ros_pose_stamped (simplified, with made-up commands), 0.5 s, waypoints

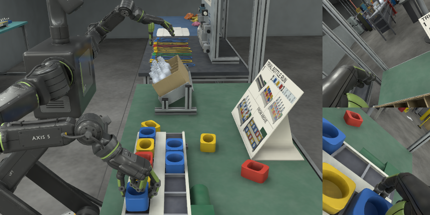R 322 -464 107, 0 0 -100, 100 0 0, 53, tips 14 12 124, 24 80 125, 7 81 125, -10 43 56, -22 42 51. L 372 413 337, 30 11 -95, -89 -32 -32, 96, tips 15 12 123, 21 -106 124, 4 -106 125, -13 -107 122, -28 -104 102. Base. Camera 412 -1179 654, -3 92 -39, 100 2 -2
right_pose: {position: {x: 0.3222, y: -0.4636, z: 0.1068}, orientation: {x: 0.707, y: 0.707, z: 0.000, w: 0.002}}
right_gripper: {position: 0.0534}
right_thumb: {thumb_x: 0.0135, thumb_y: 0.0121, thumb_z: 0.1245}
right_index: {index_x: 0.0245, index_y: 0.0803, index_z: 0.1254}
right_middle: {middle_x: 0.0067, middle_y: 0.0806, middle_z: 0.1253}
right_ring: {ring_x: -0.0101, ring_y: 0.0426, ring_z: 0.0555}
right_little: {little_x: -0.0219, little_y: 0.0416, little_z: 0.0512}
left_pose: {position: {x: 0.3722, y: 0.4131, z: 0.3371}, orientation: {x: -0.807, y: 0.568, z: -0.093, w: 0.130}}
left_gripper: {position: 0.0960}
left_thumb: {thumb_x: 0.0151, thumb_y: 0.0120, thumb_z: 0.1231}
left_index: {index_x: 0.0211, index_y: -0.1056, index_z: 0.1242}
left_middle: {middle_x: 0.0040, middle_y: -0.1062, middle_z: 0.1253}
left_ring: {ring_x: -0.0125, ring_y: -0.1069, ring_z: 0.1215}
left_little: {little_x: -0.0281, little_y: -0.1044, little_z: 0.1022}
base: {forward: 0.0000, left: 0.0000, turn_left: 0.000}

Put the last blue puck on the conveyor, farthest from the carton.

right_pose: {position: {x: 0.3243, y: -0.4634, z: 0.0915}, orientation: {x: 0.707, y: 0.707, z: 0.000, w: 0.002}}
right_gripper: {position: 0.0385}
right_thumb: {thumb_x: 0.0148, thumb_y: 0.0361, thumb_z: 0.1205}
right_index: {index_x: 0.0236, index_y: 0.0685, index_z: 0.1242}
right_middle: {middle_x: 0.0061, middle_y: 0.0678, middle_z: 0.1224}
right_ring: {ring_x: -0.0105, ring_y: 0.0421, ring_z: 0.0561}
right_little: {little_x: -0.0212, little_y: 0.0407, little_z: 0.0519}
left_pose: {position: {x: 0.3725, y: 0.4131, z: 0.3370}, orientation: {x: -0.807, y: 0.568, z: -0.092, w: 0.130}}
base: {forward: 0.0000, left: 0.0002, turn_left: 0.000}
